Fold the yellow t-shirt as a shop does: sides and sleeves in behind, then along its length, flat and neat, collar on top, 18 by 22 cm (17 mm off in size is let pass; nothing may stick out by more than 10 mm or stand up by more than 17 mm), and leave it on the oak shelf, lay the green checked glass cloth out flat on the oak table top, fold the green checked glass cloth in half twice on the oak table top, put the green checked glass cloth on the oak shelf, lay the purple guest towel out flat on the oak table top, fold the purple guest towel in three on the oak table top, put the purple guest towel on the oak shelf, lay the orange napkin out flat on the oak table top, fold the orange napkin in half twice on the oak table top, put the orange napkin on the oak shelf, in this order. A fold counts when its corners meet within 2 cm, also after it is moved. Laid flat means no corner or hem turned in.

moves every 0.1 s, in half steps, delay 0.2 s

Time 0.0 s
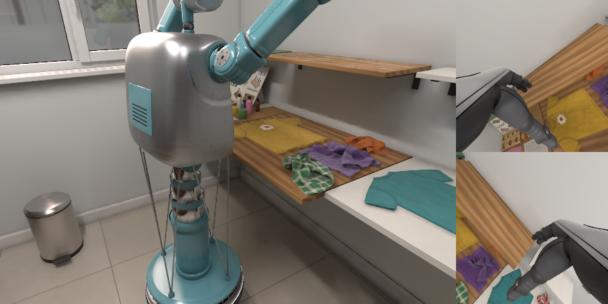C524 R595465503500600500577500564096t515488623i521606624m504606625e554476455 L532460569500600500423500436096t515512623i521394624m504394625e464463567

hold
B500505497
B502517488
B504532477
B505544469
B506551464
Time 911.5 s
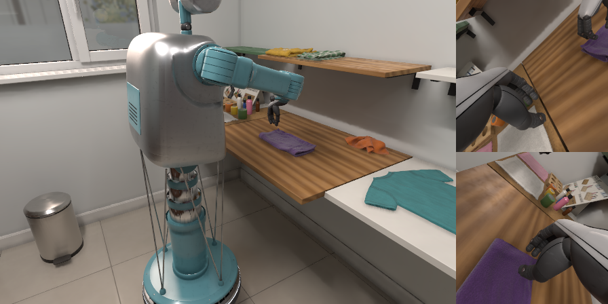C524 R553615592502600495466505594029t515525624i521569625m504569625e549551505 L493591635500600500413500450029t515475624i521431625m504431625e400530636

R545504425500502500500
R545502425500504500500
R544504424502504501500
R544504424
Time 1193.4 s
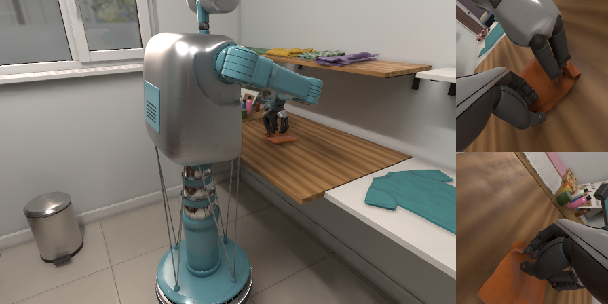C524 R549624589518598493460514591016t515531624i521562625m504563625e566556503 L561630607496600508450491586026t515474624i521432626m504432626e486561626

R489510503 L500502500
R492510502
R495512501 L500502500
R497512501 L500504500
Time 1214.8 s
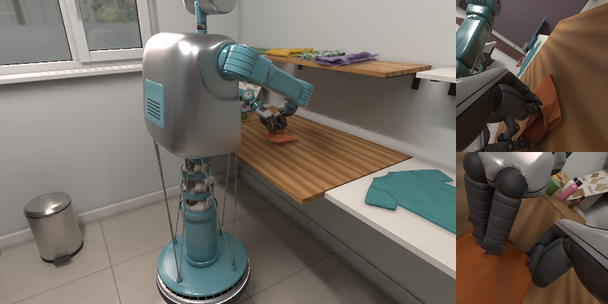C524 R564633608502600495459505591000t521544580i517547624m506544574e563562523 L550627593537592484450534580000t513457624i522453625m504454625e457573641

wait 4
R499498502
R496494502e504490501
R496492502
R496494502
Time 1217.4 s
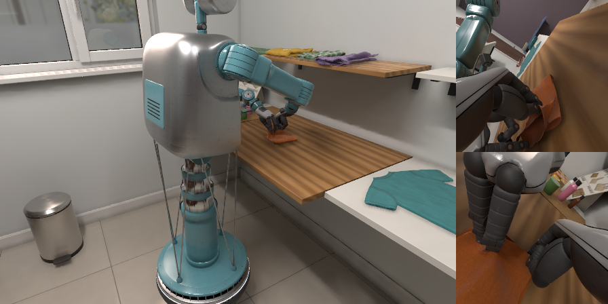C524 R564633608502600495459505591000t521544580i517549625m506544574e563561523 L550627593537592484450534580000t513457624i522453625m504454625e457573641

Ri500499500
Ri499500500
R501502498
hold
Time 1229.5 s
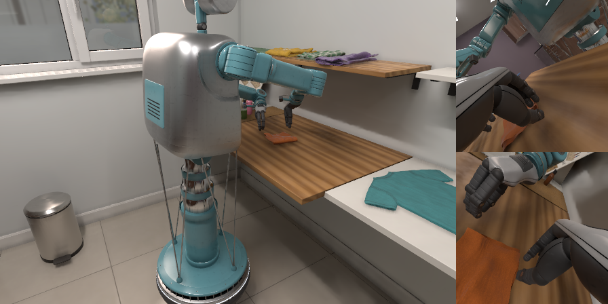C524 R572621602497599488497512599015t514516625i517548625m506544574e573551514 L537627608501587451497549587016t515469625i521438626m504438625e479569631

R517502483494532501500
R517504483493532503500
R517504483493532503500e505490496
R515504481493532500500
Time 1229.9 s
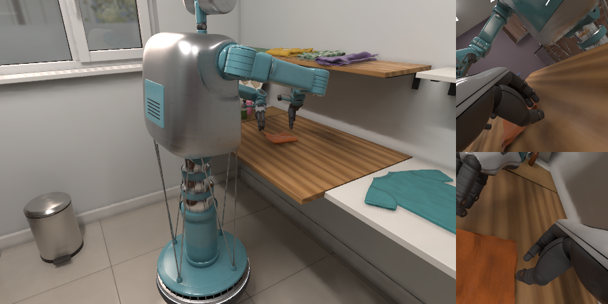C524 R575621598494599484521517596015t514516625i517548625m506544574e574550512 L537627608501587451497549587016t515469625i521438626m504438625e479569631

R517502483493530500500
R517502483494530501500
R517502483494532501500
R514504483493532503500
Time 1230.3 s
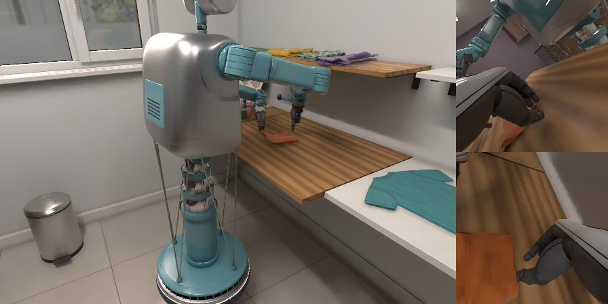C524 R579622594489598481542522588015t514516625i517548625m506544574e575549511 L537627608501587451497549587016t515469625i521438626m504438625e479569632

R513506485492532504500
R512508486492530504500
R511510488493530507500
R509510487493530510500
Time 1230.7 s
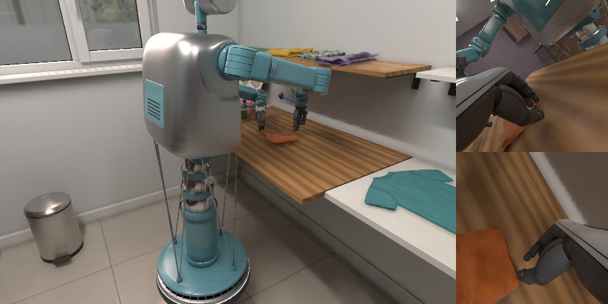C524 R582623590482596480561526574015t514516625i517548625m506544574e575549511 L537627608501587451497549587016t515469625i521438626m504438625e479569632

R508512489492528511500
R508514489492528511500
R506514487493530510500
R506512487493530510500e495500511
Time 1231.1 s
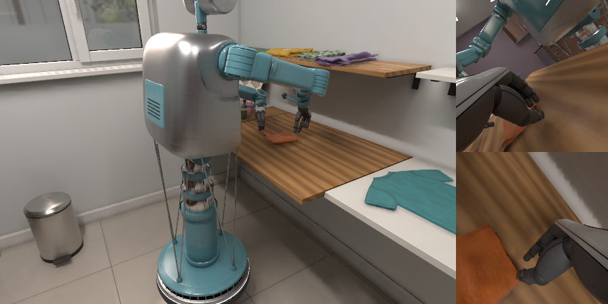C524 R583625588471594480574535558015t514516625i517548625m506544574e574551512 L537627608501587451497549587016t515469625i521438626m504438625e479569632

R506512487493526510500 L498500499
R505512489493524507500
R500514490494518505500
R496514495498510503500
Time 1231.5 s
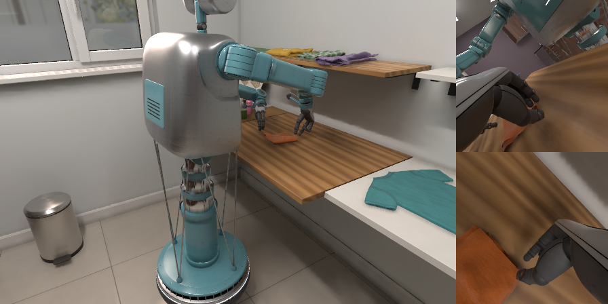C524 R585627585460590483581543539015t514516625i517548625m506544574e572551514 L537627608501587451497549587016t515469625i521438626m504438625e479569631

R493514495499504502500
R493510495
R494508498
hold
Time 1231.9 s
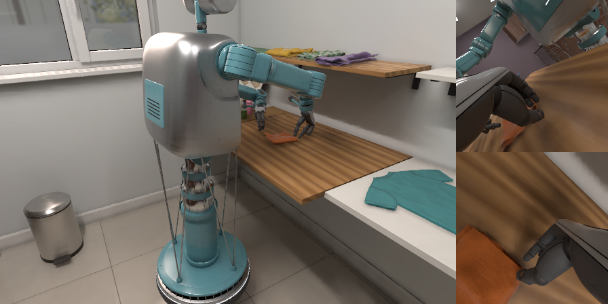C524 R584630584456588484583547530015t514516625i517548625m506544574e572553515 L537627608501587451497549587016t515469625i521438626m504438625e479569631

hold
hold
R498500499
R497500498
R495502497
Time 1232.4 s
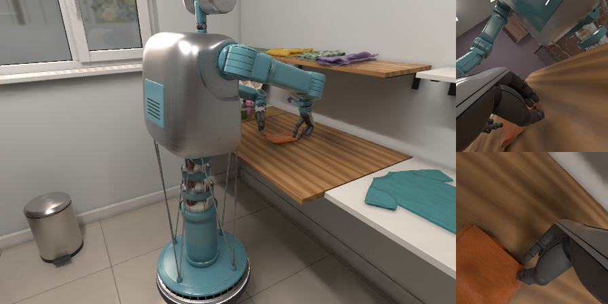C524 R583631583456588484583547530015t514516625i517548625m506544574e571554515 L537627608501587451497549587016t515469625i521438626m504438625e479569631

R491502496
R488500496
R488500496
R491500496
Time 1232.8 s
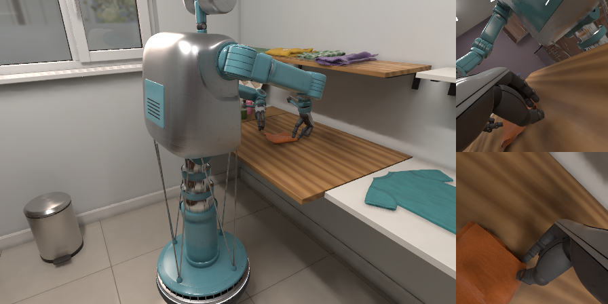C524 R582632583456588484583547530015t514516625i517548625m506544574e572554514 L537627608501587451497549587016t515469625i521438626m504438625e479569631

R491500496
R491498496
R489498495
R491496496
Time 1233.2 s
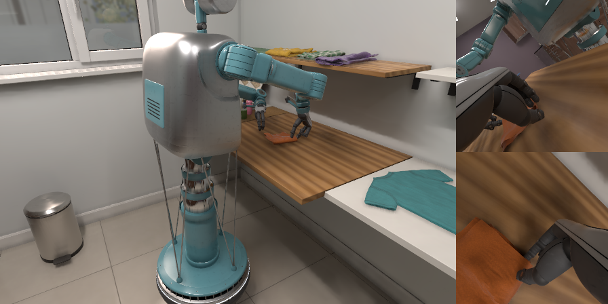C524 R579631582456588484583547530015t514516625i517548625m506544574e572554513 L537627608501587451497549587016t515469625i521438626m504438625e479569631

R491496499
R494496498
R496498499
hold
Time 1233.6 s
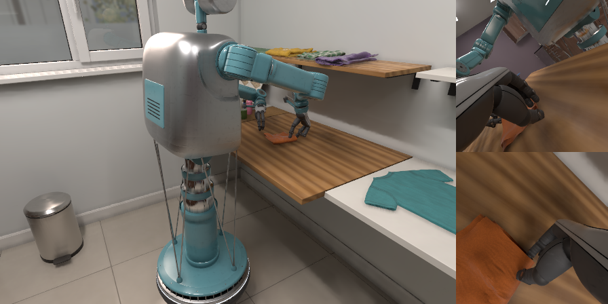C524 R577631581456588484583547530015t514516625i517548625m506544574e573554511 L537627608501587451497549587016t515469625i521438626m504438625e479569631

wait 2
R498500499
R498498499501500498500
R497496498502500497500
R494496498502500497500
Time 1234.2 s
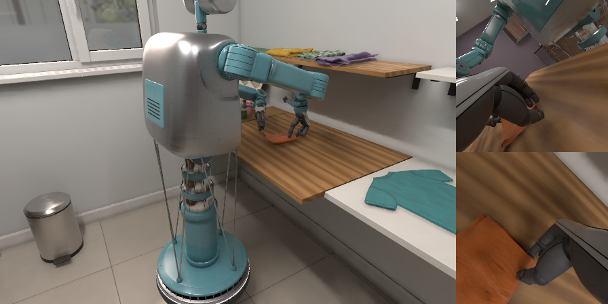C524 R577630581456588484583547530015t514516625i517548625m506544574e573554511 L537627608501587451497549587016t515469625i521438626m504438625e479569631

R496496499501500496500
R497498500
hold
hold
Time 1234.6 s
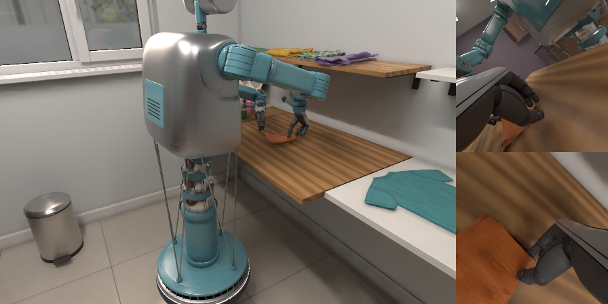C524 R576630581458590485584544530015t514516625i517548625m506544574e574553510 L537627608501587451497549587016t515469625i521438626m504438625e479569631

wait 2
Rt501517501
Rt503525497
Rt503526496
Rt504526493
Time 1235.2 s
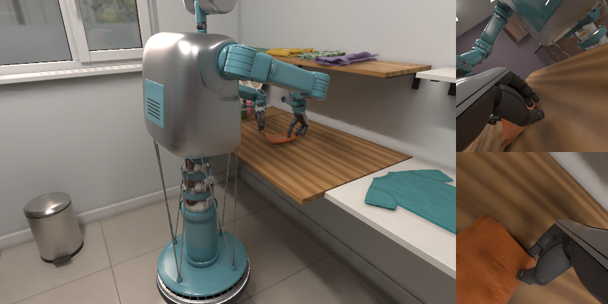C524 R576630581459590485585544530012t514519625i517548625m506544574e574553510 L537627608501587451497549587016t515469625i521438626m504438625e479569631

hold
hold
hold
hold
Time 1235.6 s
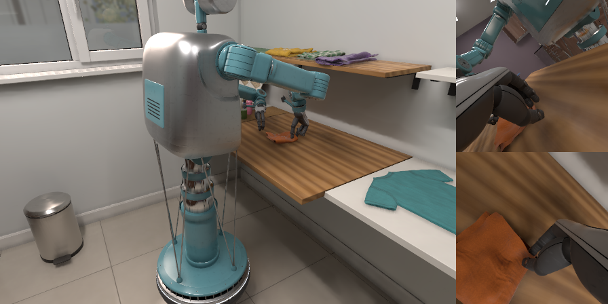C524 R576630581459590485585544530000t516540623i516555626m506544574e574553510 L537627608501587451497549587016t515469625i521438626m504438625e479569631

hold
R500498500
R500496500
R501494498
R501492498
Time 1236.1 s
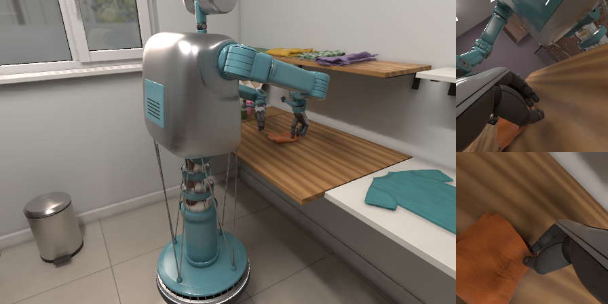C524 R576630581459590485585544530000t516542623i516556627m506544574e574553510 L537627608501587451497549587016t515469625i521438626m504438625e479569631

R501490498
R501490498
R502492497
R503494495
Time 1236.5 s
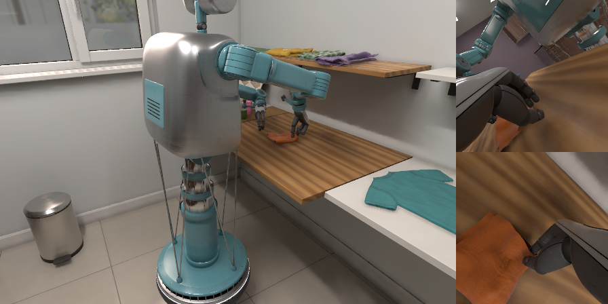C524 R576628581459590485585544530000t516542623i516556627m506544574e574552510 L537627608501587451497549587016t515469625i521438626m504438625e479569631

R503496495
R503498492
R502500494
hold
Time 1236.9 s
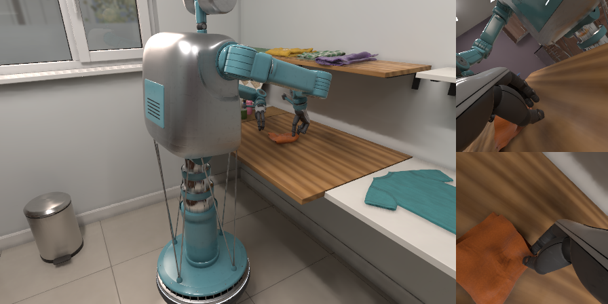C524 R577627580459590485585544530000t516542623i516556627m506544574e575552508 L537627608501587451497549587016t515469625i521438626m504438625e479569631

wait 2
Li500499500
Lt514493499i501487501m500494502
R501500498 Lt538477491i503458498m499472505
Lt548460476i504438486m499441499
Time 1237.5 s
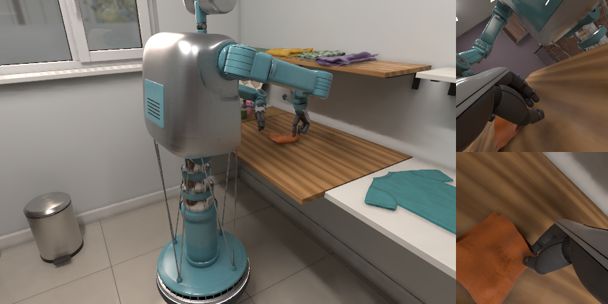C524 R577627579459590485585544530000t516542623i516556627m506544574e575552508 L537627608501587451497549587016t515469625i521438626m504438625e479569631

R500500500 Lt535448462i504440474m500429485
Lt505446456i503462477m501443477
Li502482485m501471482
Lt491485487i501492493m501489490
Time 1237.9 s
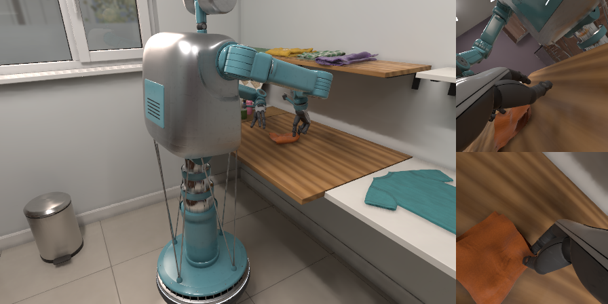C524 R577627579459590485585544530000t516542623i516556627m506544574e575552508 L537627608501587451497549587038t566433604i525377615m503382627e479569631

Lt499501502i497507507m500502501
Lt497515511i491537524m499542517
Lt488528514i491570528m500588502
Lt475540508i495577515m502593465
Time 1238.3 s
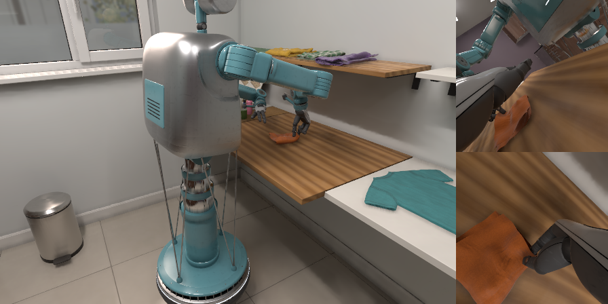C524 R577627579459590485585544530000t516542623i516556627m506544574e575552508 L537627608501587451497549587027t560399575i526360601m504353609e479569631

Lt468542495i499558501m503558453
Lt475531493i501528496
Lt486517495i500509498
Lt494506498i500504499m500501494
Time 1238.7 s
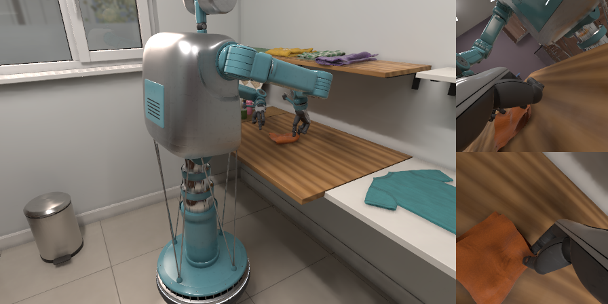C524 R577627579459590485585544530000t516542623i516556627m506544574e575552508 L537627608501587451497549587000t537437587i517441627m506454589e479569631

Lt498502499i500504499m500500495
L500500500500498500500t498502499
L500500497500494500500
L498500496500484500500t498501499
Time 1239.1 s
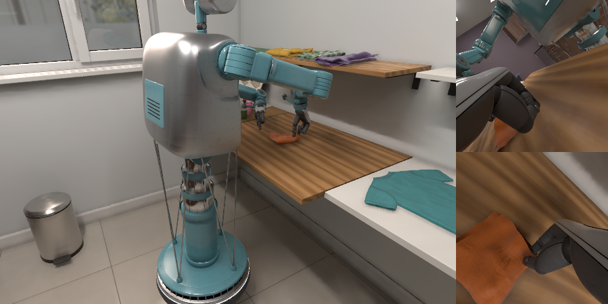C524 R577627579459590485585544530000t516542623i516556627m506544574e575552508 L537627608501587451497549587000t523454582i517450625m506456576e479569631

L498498496500478500500e444510532
Re502494501 L497496493498472499500
L497496491498468499500
L495496489498466499500
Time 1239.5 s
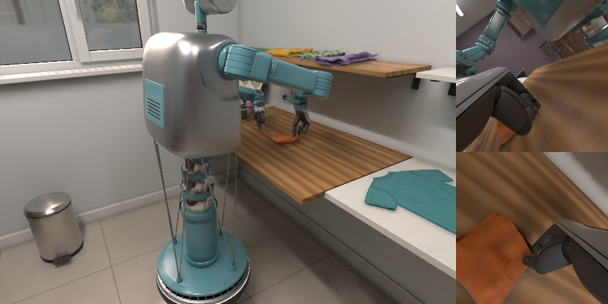C524 R577627579459590485585544530000t516542623i516556627m506544574e575552508 L537627607506588452488548587000t521456581i517452625m506456574e472571635

L495496489498466499500
L495498489500466500500
L497498491500466500500
L497496491498466499500e445500513
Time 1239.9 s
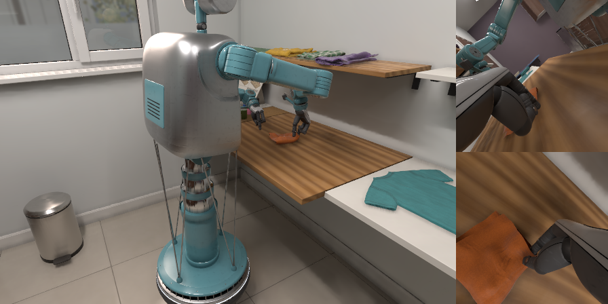C524 R577627579459590485585544530000t516542623i516556627m506544574e575551508 L536626605518587454468549581000t521456581i517452625m506456574e457573640

L498496489498466499500
L496498488498466499500
L496498488498466499500
L497496491501466498500
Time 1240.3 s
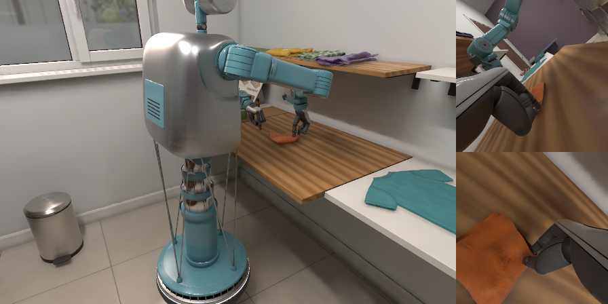C524 R577627579459590485585544530000t516542623i516556627m506544574e575551508 L536625603529587460449549570000t521456581i517452625m506456574e445574643

L498496489501466498500
L498498489500466500500
L501500488498468499500e498468520
L505500486500470497500
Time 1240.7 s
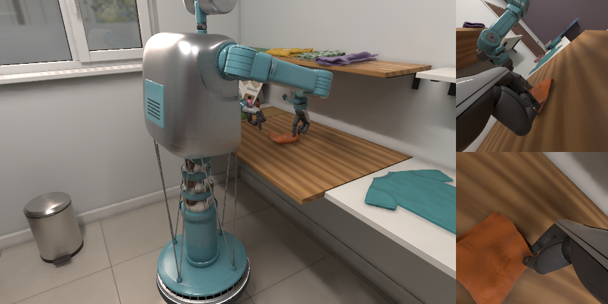C524 R577627579459590485585544530000t516542623i516556627m506544574e575551508 L536624601538587469433549555000t521456581i517452625m506456574e437572644

L507500486498472496500
L507502490498472496500
L507510490498470499500
L508514491501468498500
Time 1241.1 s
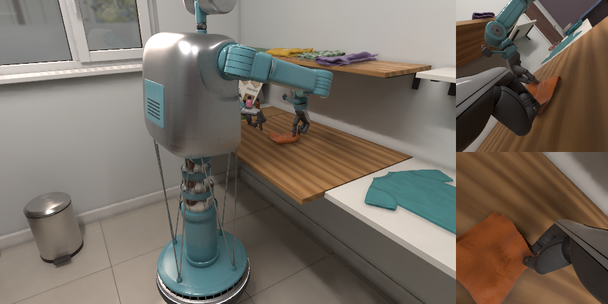C524 R577627579459590485585544530000t516542623i516556627m506544574e575551508 L537624598546586477423551538000t521456581i517452625m506456574e441562650

L511514488501466498500e537510489
L511512488501466498500
L512510486501466498500
L509512487500468497500
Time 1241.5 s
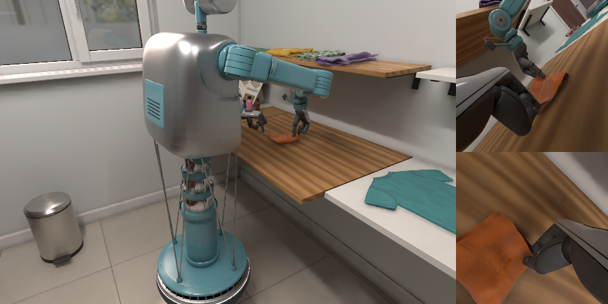C524 R577627579459590485585544530000t516542623i516556627m506544574e575551508 L539626597551585488417553519000t521456581i517452625m506456574e450560650

L509510487500470497500
L508506491501476498500
L506504495501486498500
L504502498500492500500
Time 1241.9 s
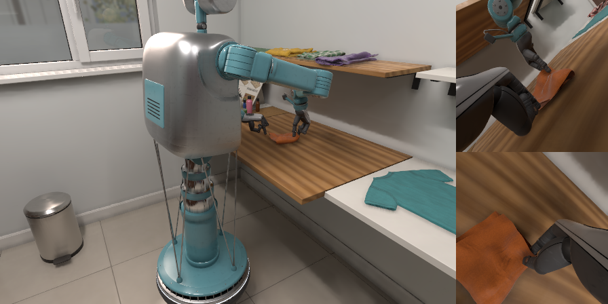C524 R577627579459590485585544530000t516542623i516556627m506544574e575551508 L541629594554584500416554499000t521456581i517452625m506456574e455567645

hold
hold
hold
hold
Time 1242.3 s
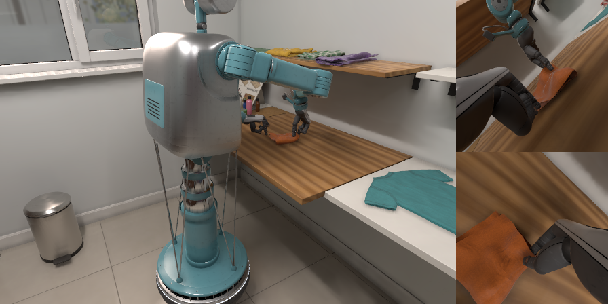C524 R577627579459590485585544530000t516542623i516556627m506544574e575551508 L542629594554584505416554493000t521456581i517452625m506456574e456570643

L503502500
L506506502
L509506504
L510506502
L510506502
L510506502
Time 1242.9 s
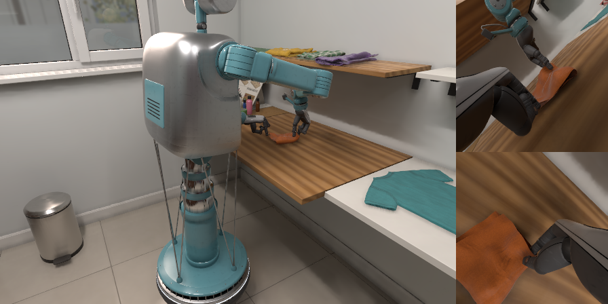C524 R577627579459590485585544530000t516542623i516556627m506544574e575551508 L543630594554584505416554493000t521456581i517452625m506456574e457570643

L511504505
L511502505
L512500504
L512500504
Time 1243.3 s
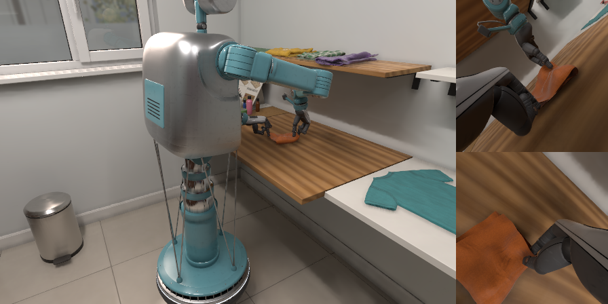C524 R577627579459590485585544530000t516542623i516556627m506544574e575551508 L546631595554584505416554493000t521456581i517452625m506456574e458571642

L509502504
L505506503
L502510501
L500510500
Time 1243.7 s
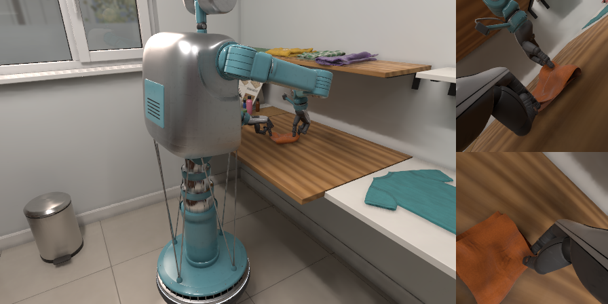C524 R577627579459590485585544530000t516542623i516556627m506544574e575551508 L548631596554584505416554493000t521456581i517452625m506456574e460570642

L500506500
hold
hold
hold
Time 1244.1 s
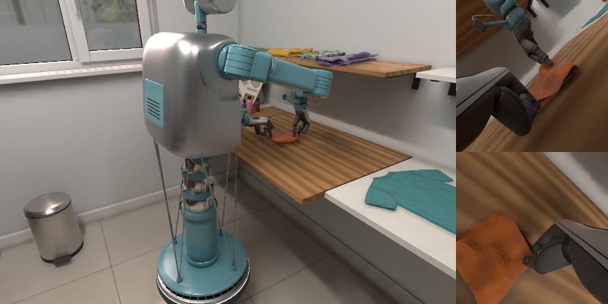C524 R577627579459590485585544530000t516542623i516556627m506544574e575551508 L548633596554584505416554493000t521456581i517452625m506456574e460571641

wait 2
R501502498
R505502496
R506502495500502500500
R506502495
R506504495500502500500
R506504495500502500500
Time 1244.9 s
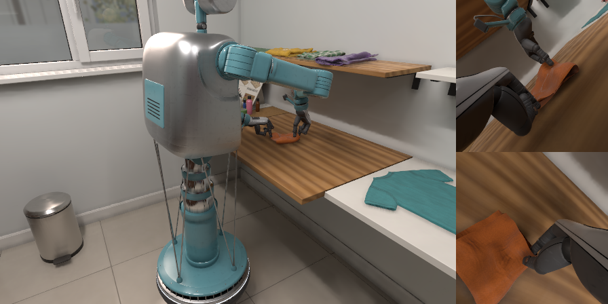C524 R578627578459590485585544530000t516542623i516556627m506544574e575551507 L548633596554584505416554493000t521456581i517452625m506456574e460571641

R506502495500502500500
R506502495500502500500
R506502495500502500500
R505502496
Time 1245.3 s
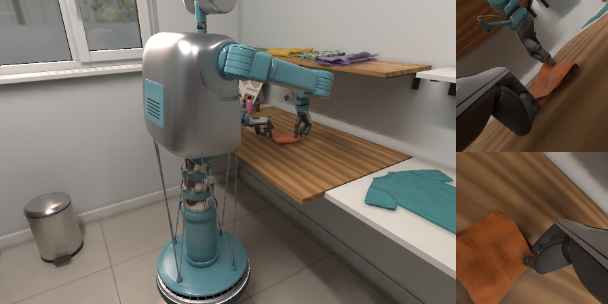C524 R579627577459590486585544529000t516542623i516556627m506544574e576551506 L548633596554584505416554493000t521456581i517452625m506456574e460571641

R505502496500502500500
R504502498
R504502498
hold
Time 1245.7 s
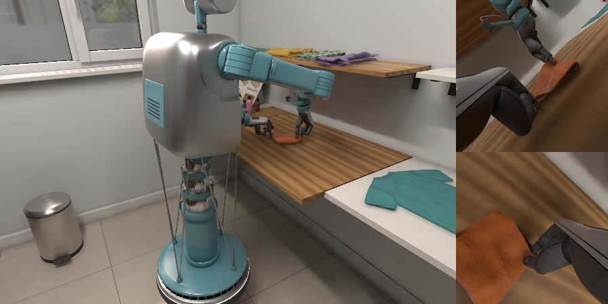C524 R580628576458590486586544528000t516542623i516556627m506544574e576551506 L548633596554584505416554493000t521456581i517452625m506456574e460571641

hold
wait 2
L501498498500500497500
L500496497
L499494494500500497500
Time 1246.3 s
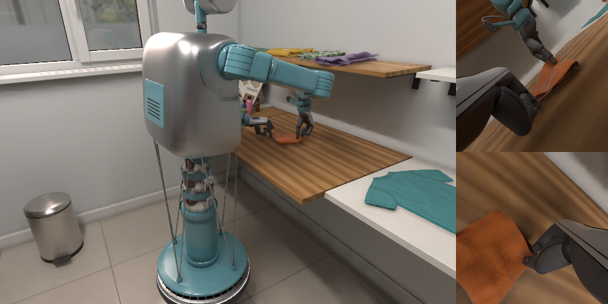C524 R581628576458590486586544527000t516542623i516556627m506544574e576552505 L548633596554584505416554493000t521456581i517452625m506456574e460571641

L499492494501500496500
L500492493501500496500
L501494491501500496500
L506496492501500496500
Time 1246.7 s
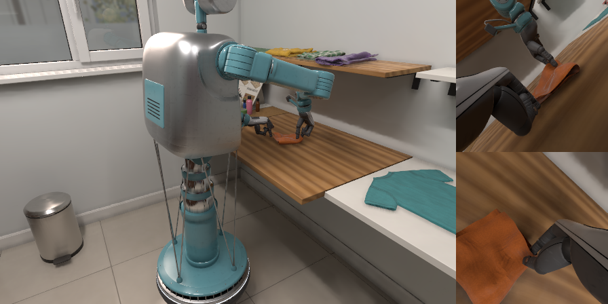C524 R581628576458590486586544527000t516542623i516556627m506544574e576552505 L548632595556583505418556493000t521456581i517452625m506456574e459572641

L511498495501500496500
L512500496
L512500496500500497500
L513500499
